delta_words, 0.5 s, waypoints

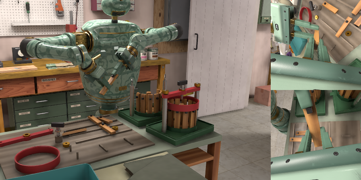R -130 333 1299, 48 74 47, 69 0 -72, 24. L -90 290 1340, -50 67 -55, 48 74 47, 11. Base. Camera 570, 0 26 96, 100 -1 0

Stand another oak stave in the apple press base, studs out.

R right 1 up 2 away 1 tipaway 0 open 18 L left 1 down 2 away 1 tipaway 0 close 11 B500500500
